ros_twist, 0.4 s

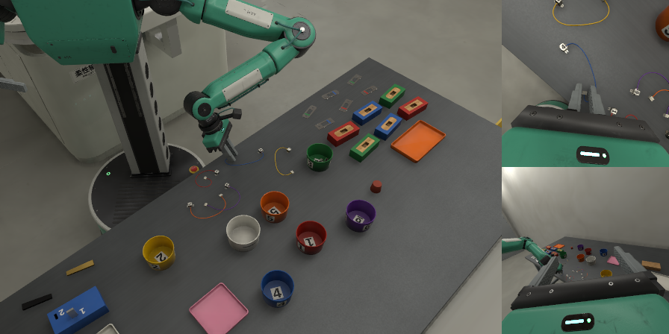R 548 -54 414, 23 97 -7, 97 -23 1, 110. L 370 415 20, 13 41 -90, 95 -30 0, 15. Camera 1259 443 1010, -65 2 -76, 5 100 -1

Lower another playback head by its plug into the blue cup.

right_twist: {linear: {x: 0.000, y: 0.000, z: 0.000}, angular: {x: 0.00, y: 0.00, z: 0.00}}
right_gripper: {position: 0.110}
left_twist: {linear: {x: 0.001, y: -0.002, z: -0.005}, angular: {x: 0.00, y: 0.00, z: 0.00}}
left_gripper: {position: 0.015}
